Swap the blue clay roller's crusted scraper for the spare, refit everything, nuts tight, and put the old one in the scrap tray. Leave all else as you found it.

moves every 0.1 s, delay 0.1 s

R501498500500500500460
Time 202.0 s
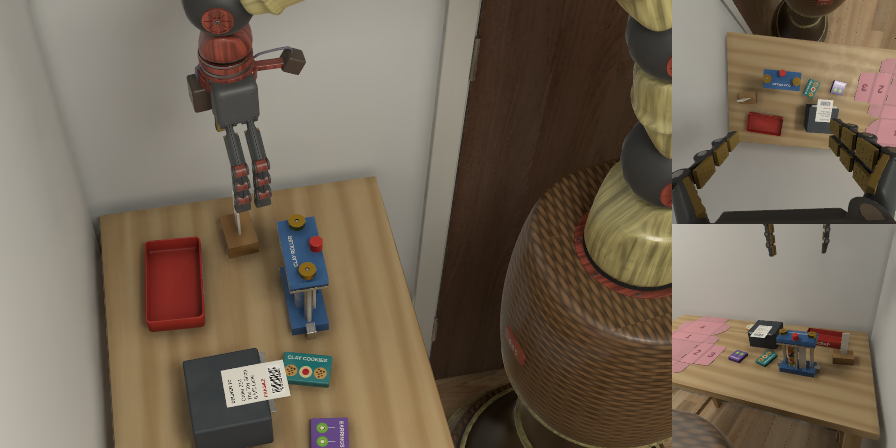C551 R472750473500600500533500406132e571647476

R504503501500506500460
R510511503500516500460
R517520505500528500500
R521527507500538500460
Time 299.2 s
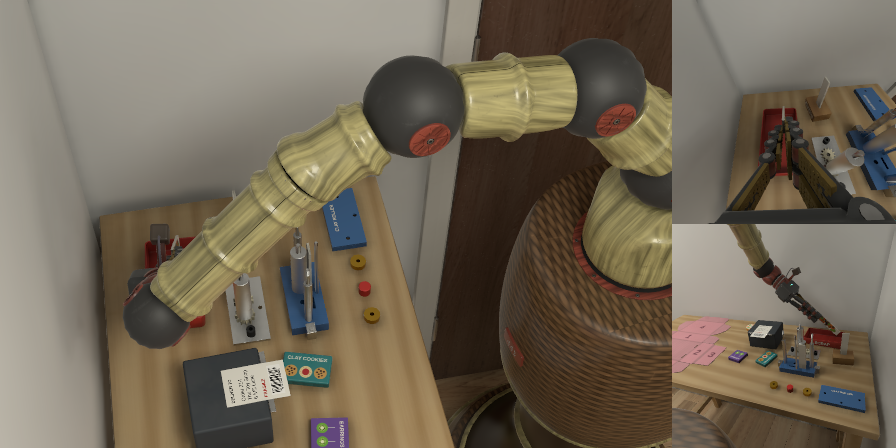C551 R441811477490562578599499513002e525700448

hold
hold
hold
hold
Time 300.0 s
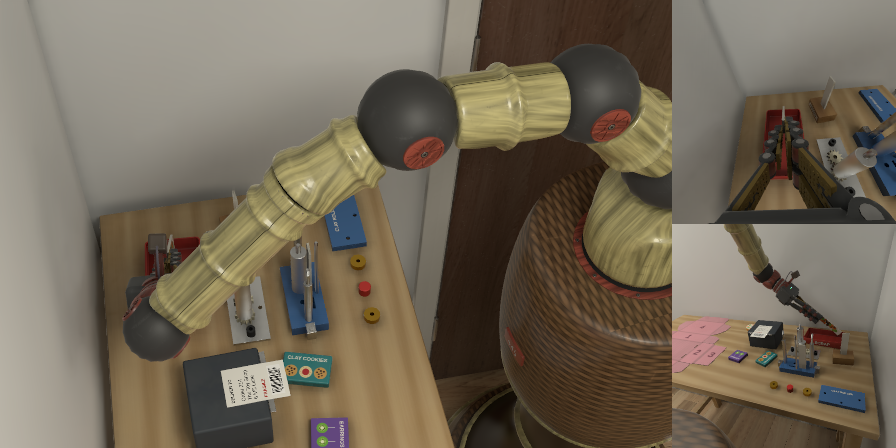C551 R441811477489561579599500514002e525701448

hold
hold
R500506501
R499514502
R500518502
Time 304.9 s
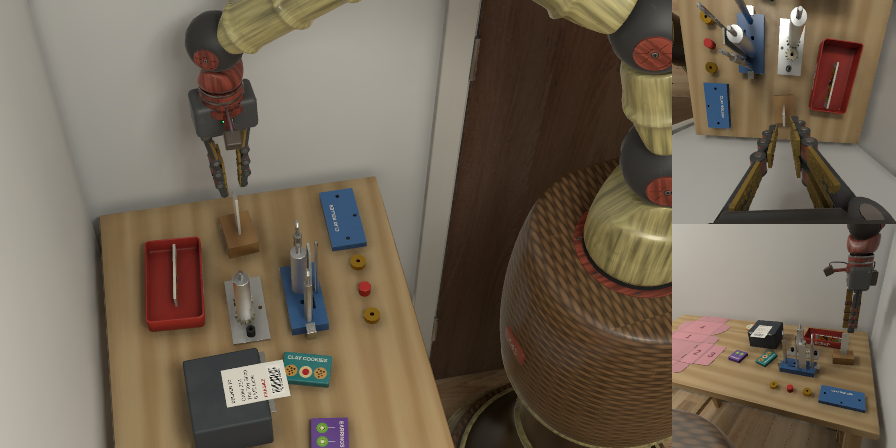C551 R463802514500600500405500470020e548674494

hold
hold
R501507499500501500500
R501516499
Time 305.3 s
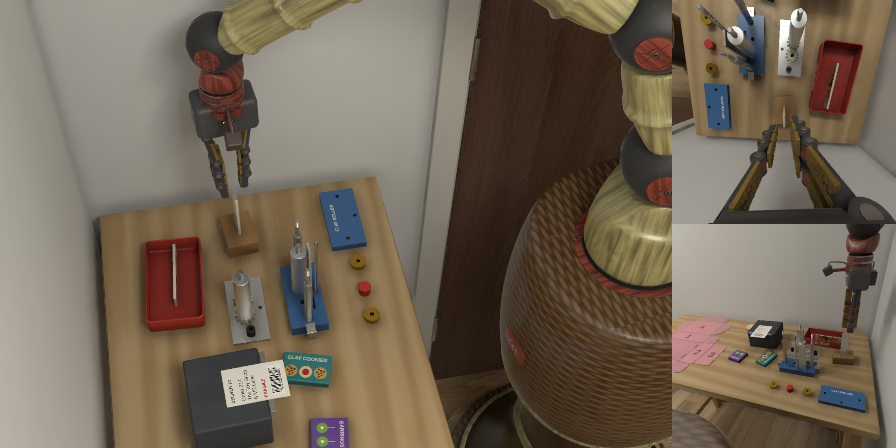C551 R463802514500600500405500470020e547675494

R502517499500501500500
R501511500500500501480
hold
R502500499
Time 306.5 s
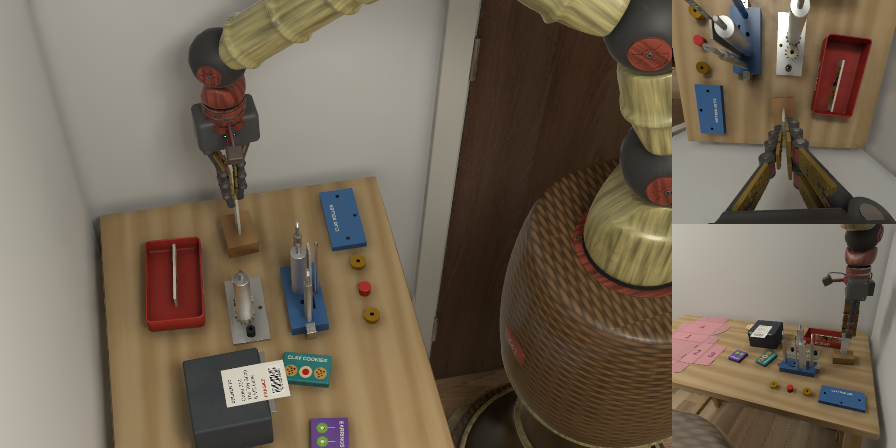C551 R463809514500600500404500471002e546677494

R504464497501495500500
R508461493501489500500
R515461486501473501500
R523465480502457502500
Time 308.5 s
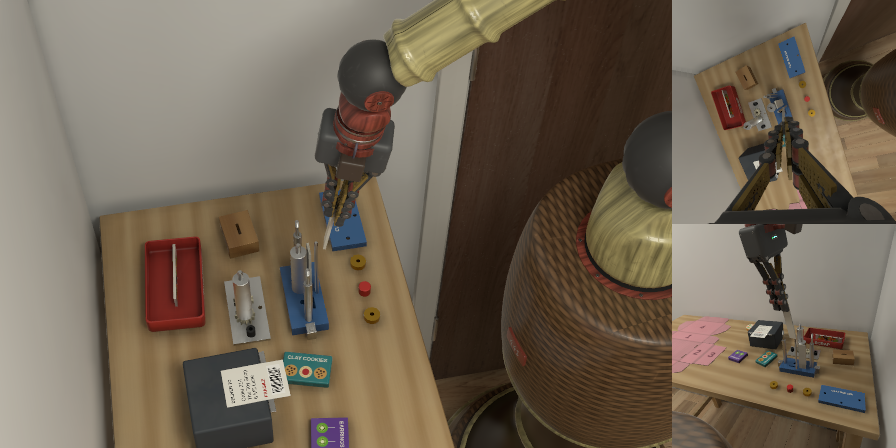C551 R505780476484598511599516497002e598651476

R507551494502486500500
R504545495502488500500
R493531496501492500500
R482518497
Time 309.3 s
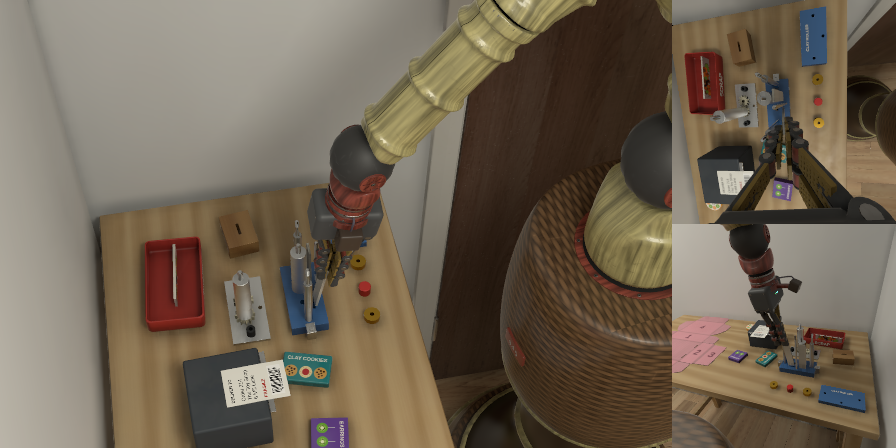C551 R500805473483598510597515518002e580659474

hold
hold
hold
hold
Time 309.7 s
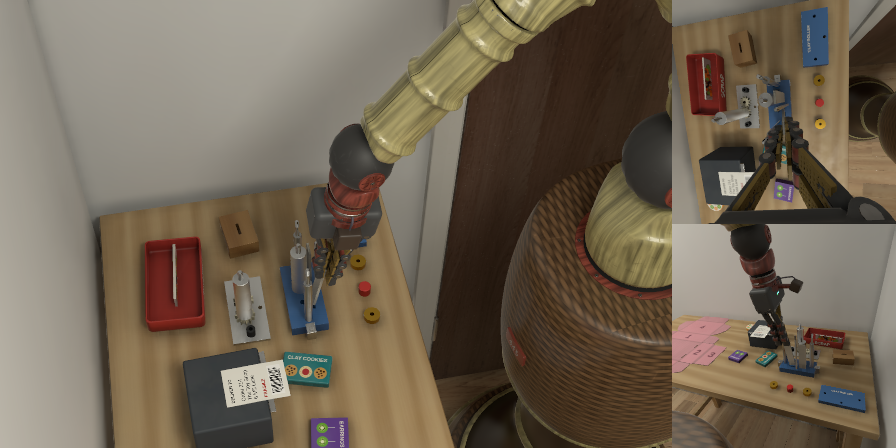C551 R500805473483598510597515518002e580659474

hold
R501498501
R500498502
hold
R501499501
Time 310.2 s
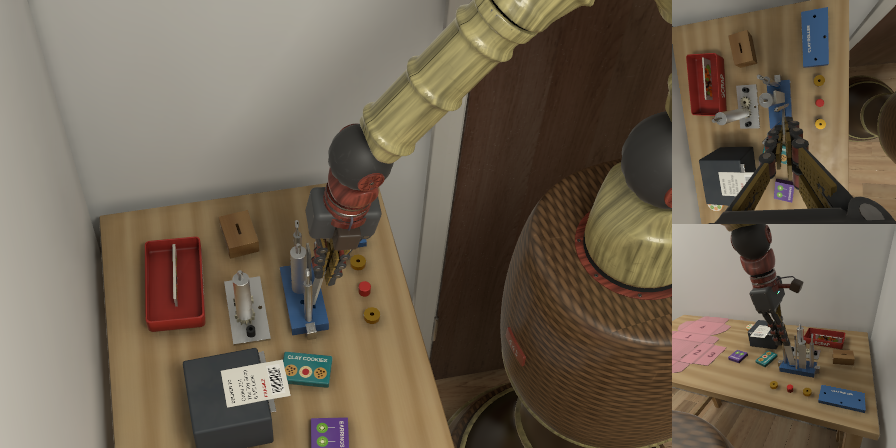C551 R499805473483598510597515518002e580659474

hold
hold
R501499500
R501501500
R501503500
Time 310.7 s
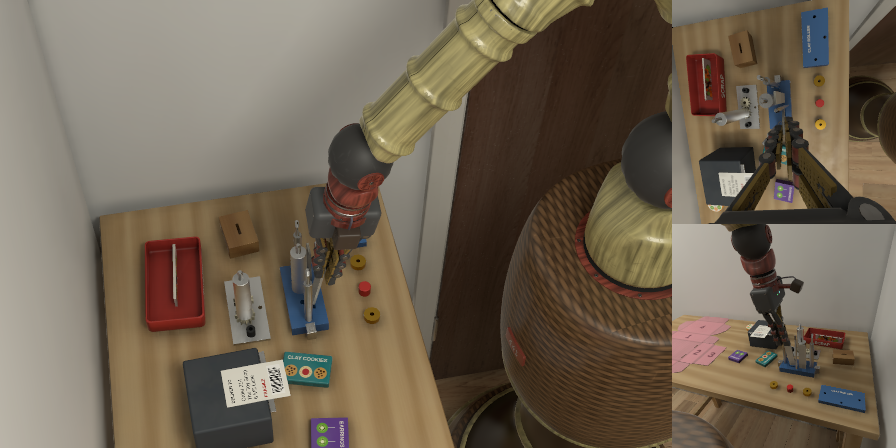C551 R500805473483598510597515518002e580659474

R500503501
R500502501
R501499501
hold
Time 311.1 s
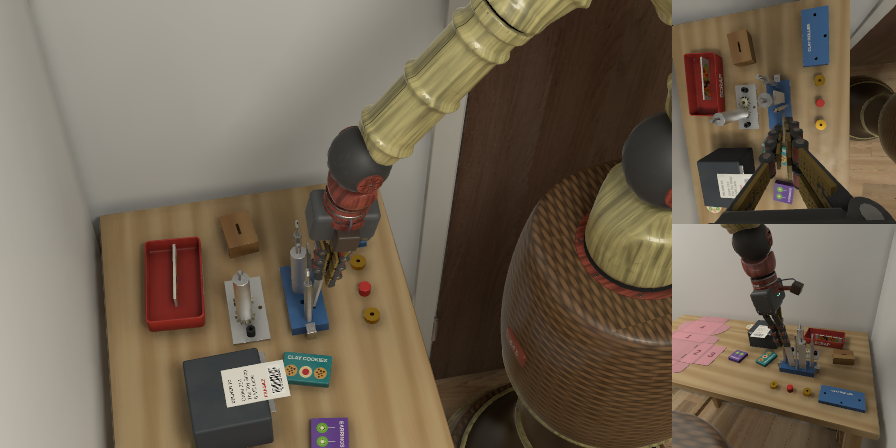C551 R500806473483598510597515518002e579659474

hold
hold
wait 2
R501499501501500501500
R501500501
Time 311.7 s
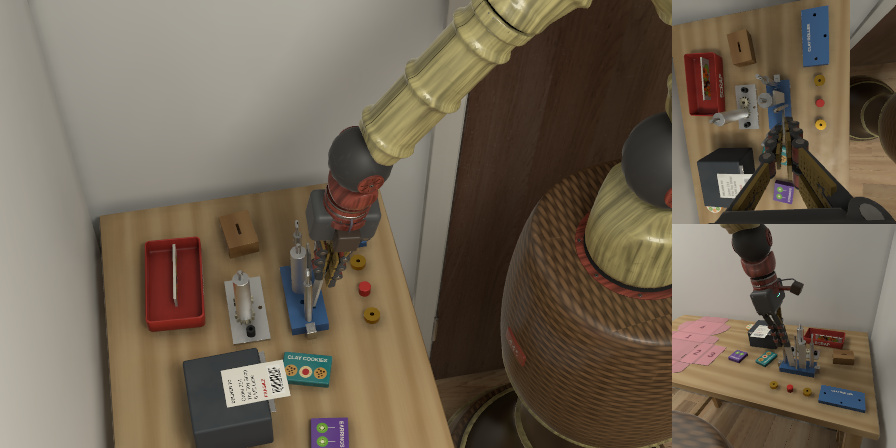C551 R500806473483598510597515518002e579659474

hold
R502500501
R503500501
R504500501
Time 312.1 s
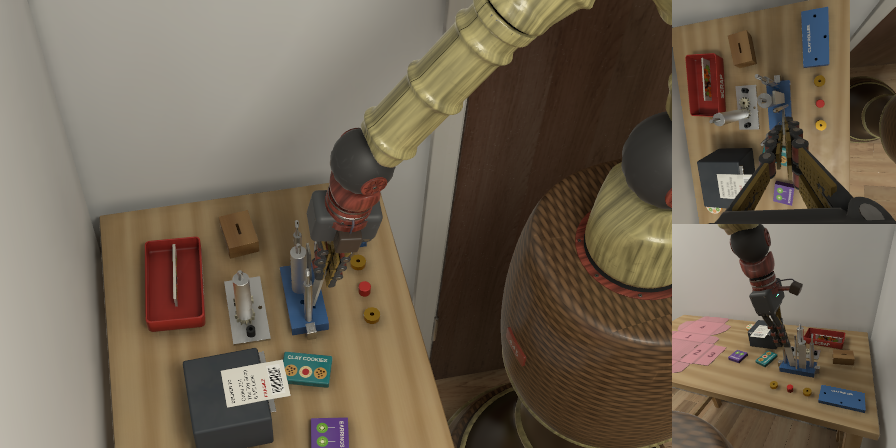C551 R500807473482598511597516518002e580659474

R504500501
hold
R503499500
R502499498
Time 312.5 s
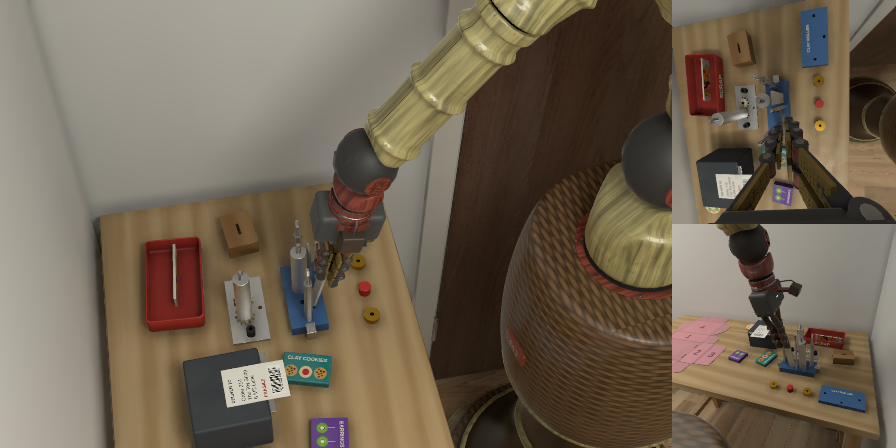C551 R501807473481598511597516518002e580659474

R502499497
R501499497
R501499502496500498500
R499499507492500498500
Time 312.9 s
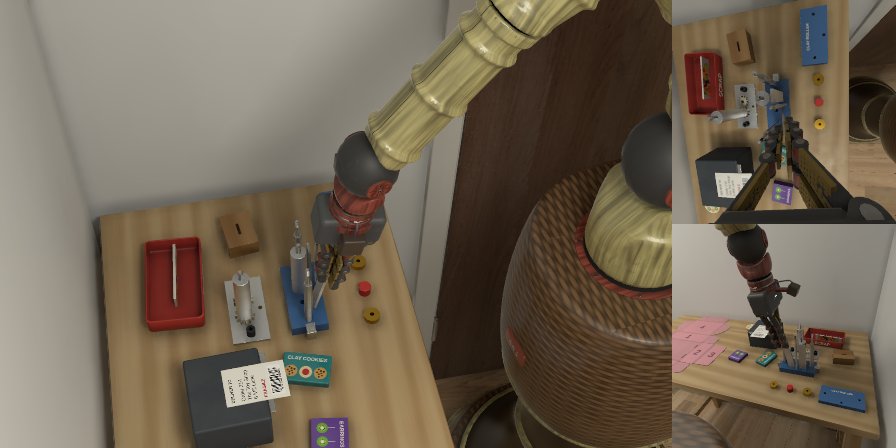C551 R501807472482598511597516518002e580659474

R499499510490499497500
R498499510492499497500
R495499506496500495500
R492499502500500492500
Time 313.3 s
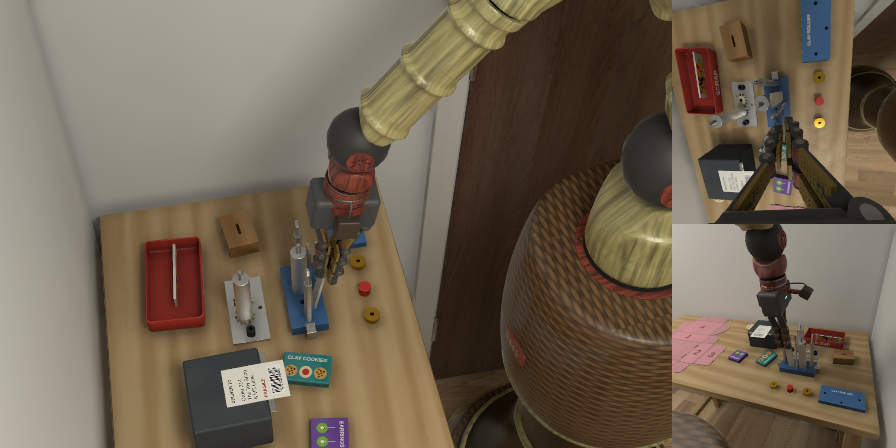C551 R500807476486599498597514517002e576659477

R490500499503500490500
R490501499503500491500
R494500500502500495500
hold
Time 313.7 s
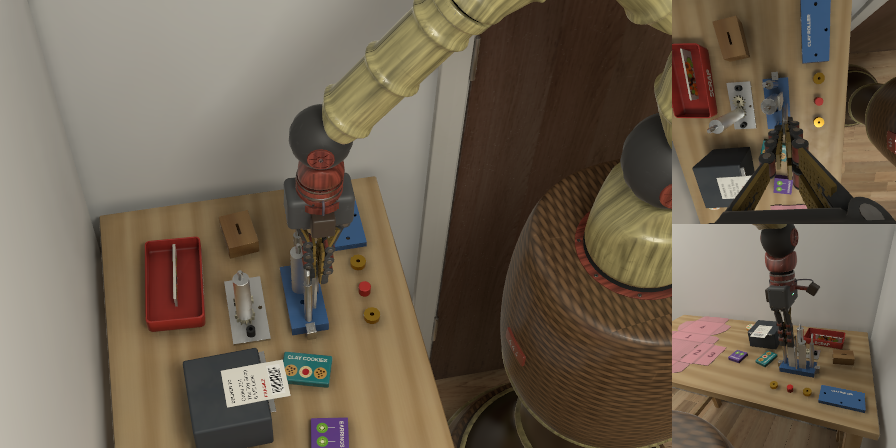C551 R495808475499600500599500517002e567662477

R501497501500500501500
hold
hold
R500499500
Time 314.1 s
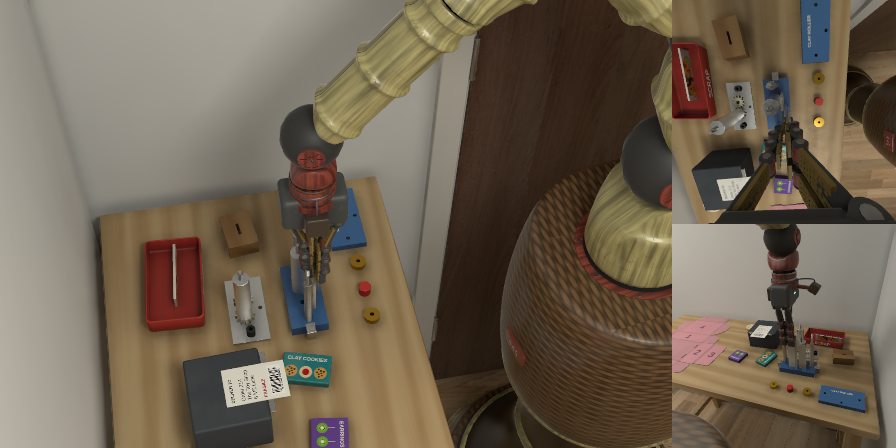C551 R495808475499600500599501517002e567662477

hold
R500499500
R500499500
hold
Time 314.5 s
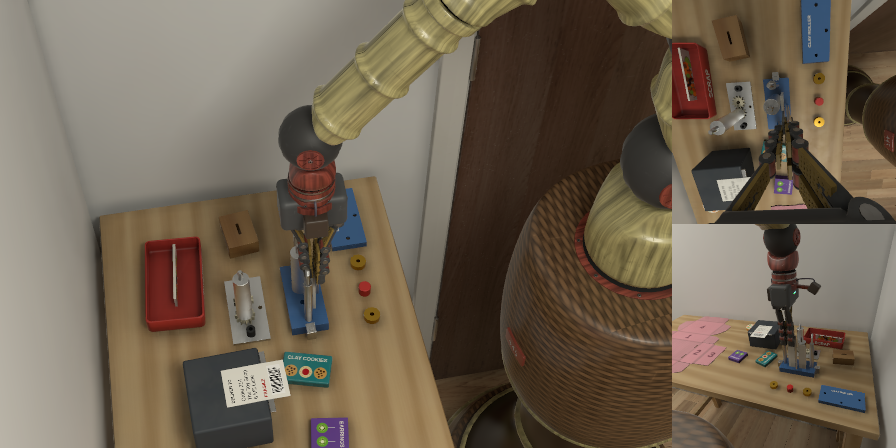C551 R495808475500600500599500517002e567662477

hold
R501502500
R501504500
R501504500
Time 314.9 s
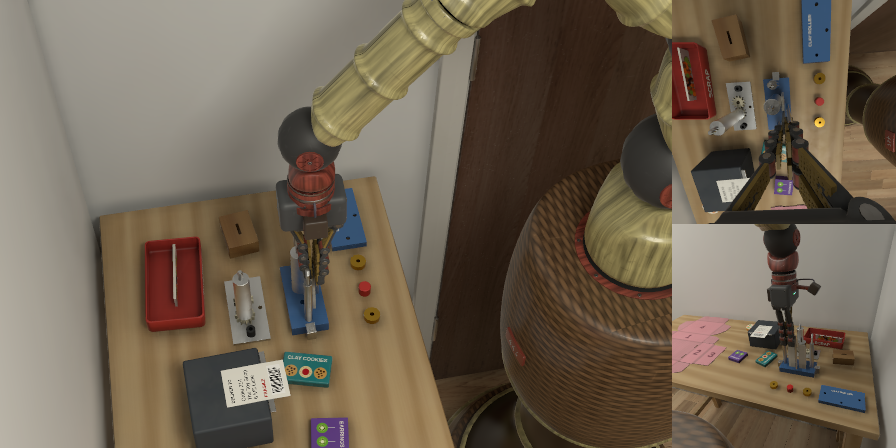C551 R495809475500600501599500517002e566663476

R501502500500500500510
hold
hold
hold
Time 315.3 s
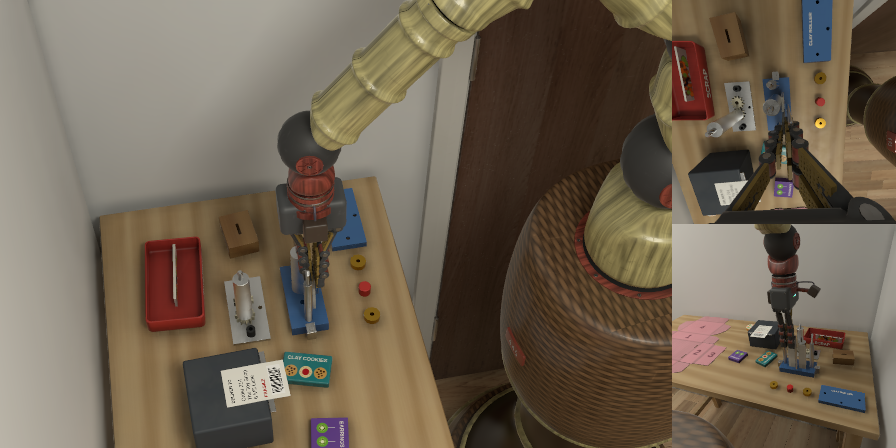C551 R495810475500600501599500517003e565663476

hold
hold
hold
hold
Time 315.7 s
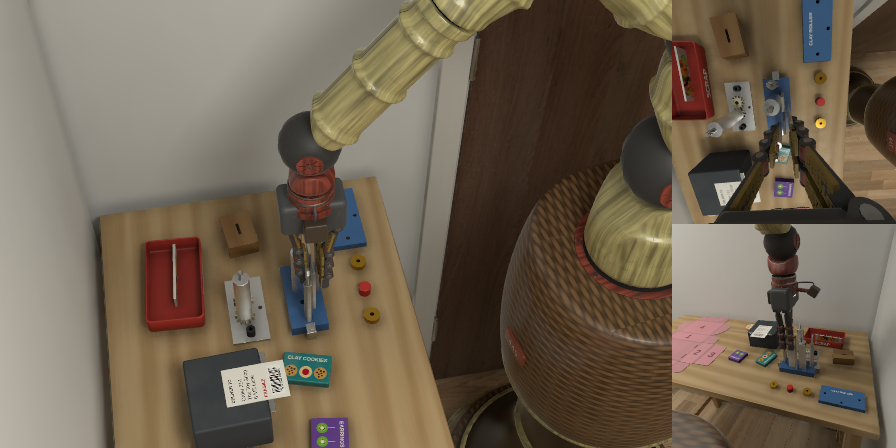C551 R495810475500600501599500517016e566663476

R501499500
hold
R502499500
hold
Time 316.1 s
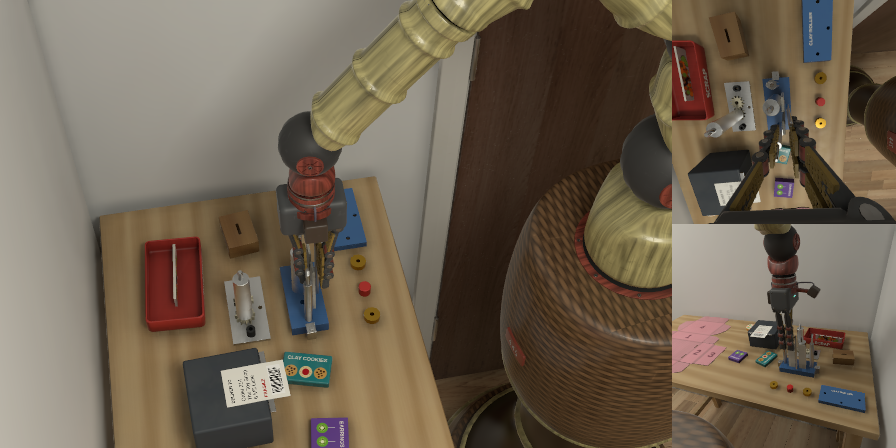C551 R495810475500600501599500517016e566663476

hold
hold
R501486500
R501472500
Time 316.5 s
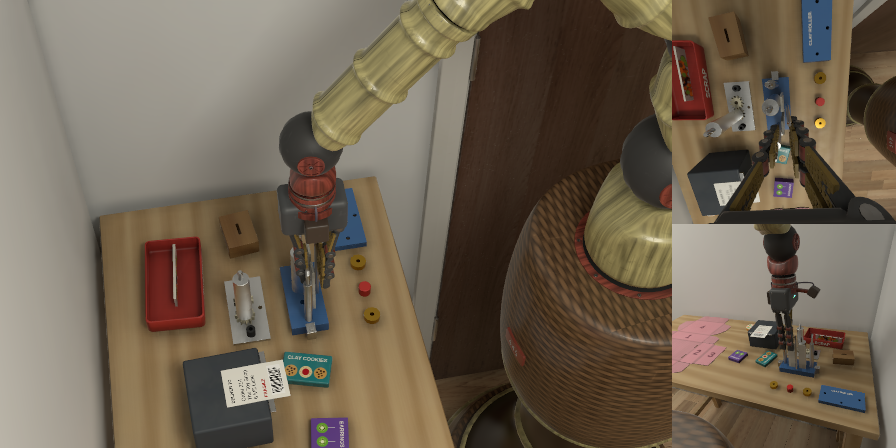C551 R495809475500600501599500517016e567662476

R500461500
R500461500500502500500
R496472500500511500500
R493486499500523499500
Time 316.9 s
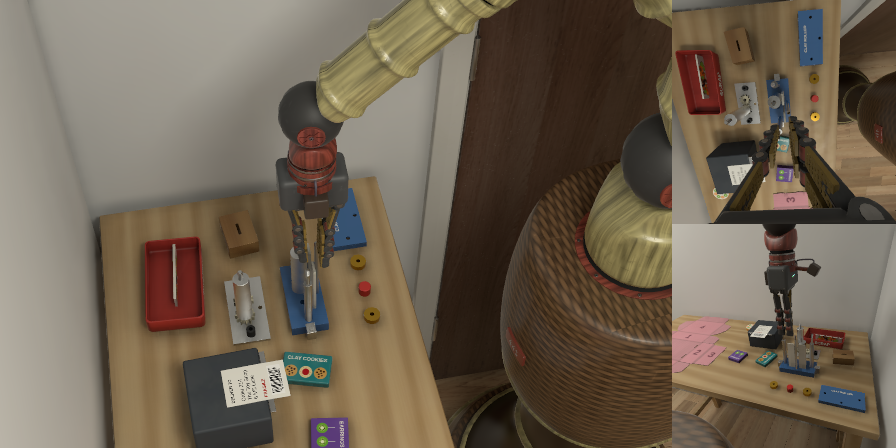C551 R495794475499600501599501511016e574657477

R490496499500535499500
R488499498500544500500
R489500498500548500500
R488501498500549500500
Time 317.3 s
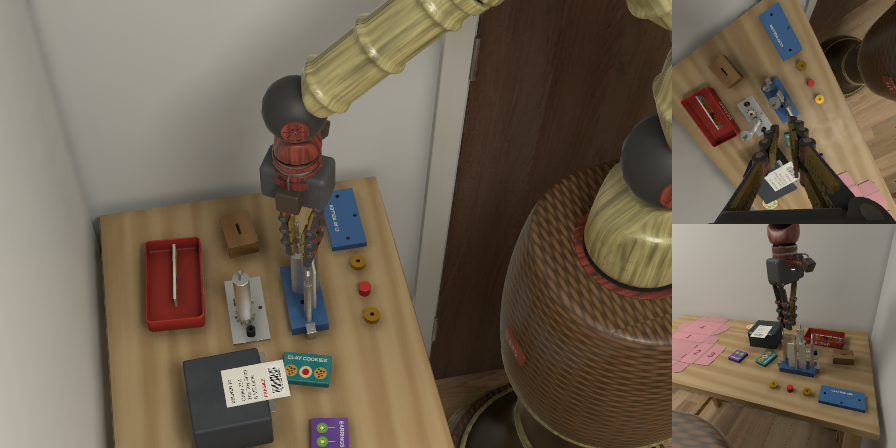C551 R490794474500600501589500454016e571658476

R487501499500549500500
R486501498500548501500
R486501498500548501500
R487501498500549500500
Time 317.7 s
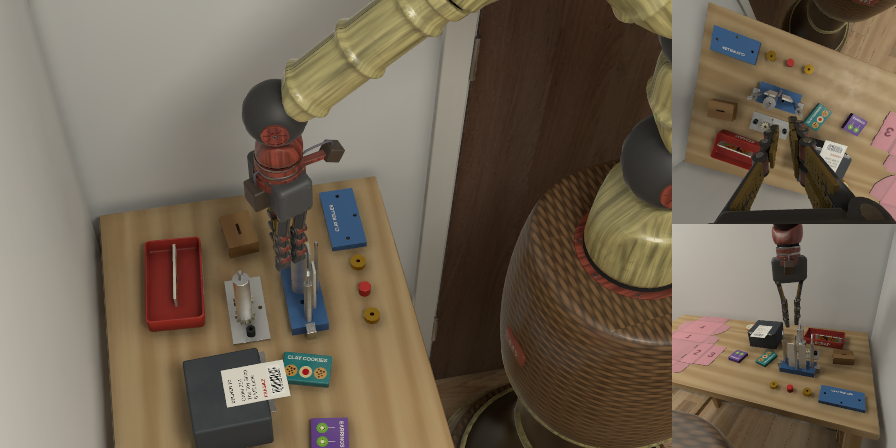C551 R484795473500600501539500408016e565660476

R488500498500549500500
R488500498500548500500
R489500498500548501500
R489500499500549501500
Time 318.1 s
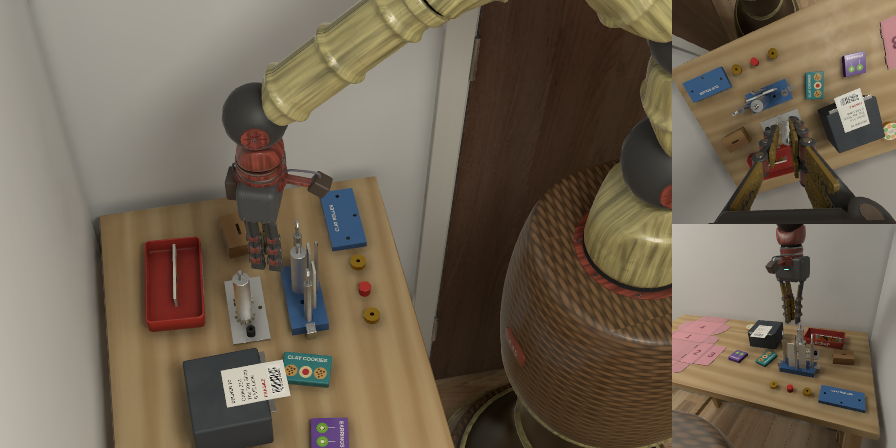C551 R478796472501600500470500405016e561662476

R488500498500549500500
R487500498500549500500
R487500498500548500500
R488500498500548500500
